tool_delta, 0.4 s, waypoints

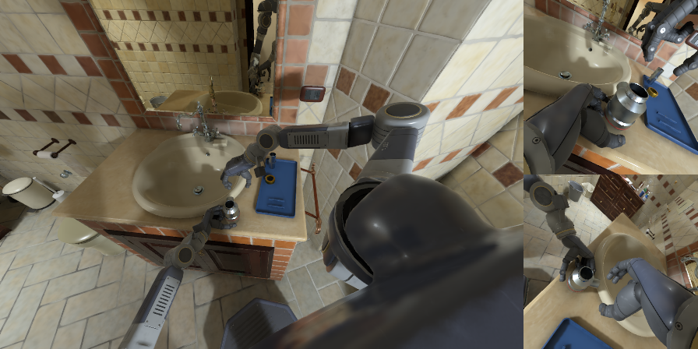R -88 514 405, 0 100 0, -100 0 2, 50, tips 14 14 124, 24 80 125, 6 79 125, -10 40 64, -22 40 57. L -131 643 348, 77 50 40, 46 0 -89, 49, tips 15 -3 124, 15 -90 126, 7 -43 72, -10 -40 62, -22 -39 56. Base. Head -35 48. Camera 671, 0 75 67, 100 0 0

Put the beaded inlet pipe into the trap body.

R411451514500500557499t501500500i500500501m500500500r500500502l500500502 L500500500500500500499t500500500i500499500m500500501r500500503l500500502 B500500500
